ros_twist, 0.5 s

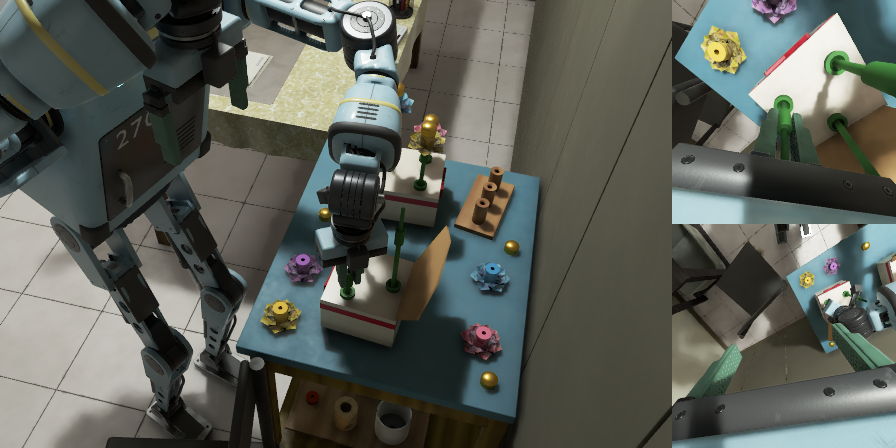R 395 -174 559, 0 0 -100, 0 100 0, 110. L 494 5 139, -1 0 -100, 65 76 -1, 15. Base. Camera 842 -602 1055, -35 57 -74, 84 54 1

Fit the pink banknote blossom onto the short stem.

right_twist: {linear: {x: 0.000, y: 0.000, z: 0.000}, angular: {x: 0.00, y: 0.00, z: 0.00}}
right_gripper: {position: 0.110}
left_twist: {linear: {x: -0.001, y: 0.000, z: 0.004}, angular: {x: 0.01, y: -0.01, z: 0.00}}
left_gripper: {position: 0.038}
cmd_vel: {linear: {x: 0.000, y: 0.000}, angular: {z: 0.000}}
